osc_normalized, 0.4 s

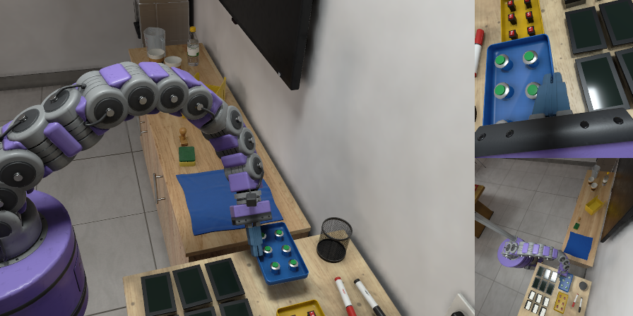R 590 -147 91, -8 -70 -71, -99 11 1, 2. Base. Camera 227 -795 966, 32 72 -62, 93 -38 5

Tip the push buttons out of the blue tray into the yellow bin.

[0.012, 0.552, 0.043, -0.003, -0.010, -0.028, 1.00, 0.000, 0.000, 0.000]
